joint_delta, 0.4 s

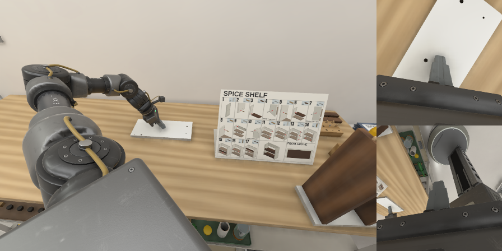R joints 134 36 -106 120 -64 51 46, 378 -174 323, -26 23 -94, -67 -75 0, 0. L joints 70 95 -91 97 -44 8 -112, 404 618 30, 41 -18 -90, -43 -90 -1, 0. Torso joints 744. Base. Head 49 42. Camera 104 62 587, 48 57 -67, 76 -65 0

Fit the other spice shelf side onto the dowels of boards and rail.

R500497500498500501501501 L526560436583527476505501 B500500500
